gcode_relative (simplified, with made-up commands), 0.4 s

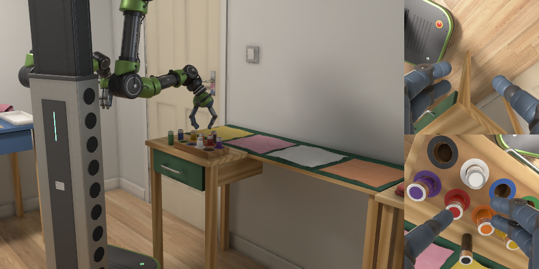R 354 -348 904, 0 0 -100, -28 96 0, 40, tips 0 -29 145, 12 28 146, -12 29 146. L 359 200 953, 0 0 -100, 94 34 0, 45, tips 0 32 146, 12 -30 147, -12 -30 147. Base. Camera -1338 -1252 1337, 86 46 -24, 47 -88 0

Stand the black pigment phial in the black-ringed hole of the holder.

T1 G91 G1 X54.1 Y4.1 Z-0.2 A-0.1 B0.1 C2.5 S40.7
T2 G91 G1 X0.3 Y-0.1 Z-0.1 A0.0 B0.0 C0.0 S45.7
